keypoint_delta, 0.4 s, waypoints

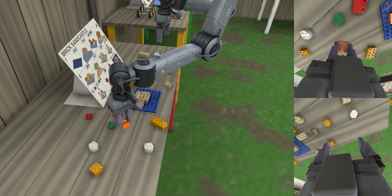R 90 490 1180, 0 100 0, 44 0 90, 94. L -89 594 611, 0 100 0, 82 0 57, 31. Base. Camera 660, 0 62 79, 100 0 0

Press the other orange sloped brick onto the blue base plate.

R503501502500499501500499500 L503502503475500482526500516 B442433389
